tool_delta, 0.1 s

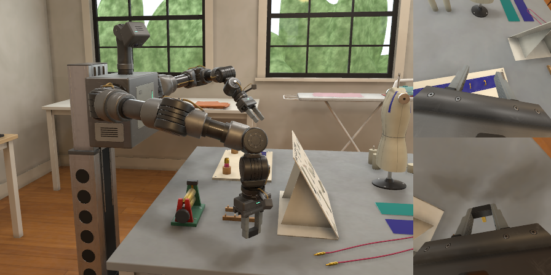R 132 553 1161, 0 99 10, -81 6 -59, 39. L 250 350 1967, 61 71 -36, -51 0 -86, 58. Camera 1326, 0 22 98, 100 1 0

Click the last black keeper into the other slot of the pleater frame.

R467505483515489470489 L500501500500500500500
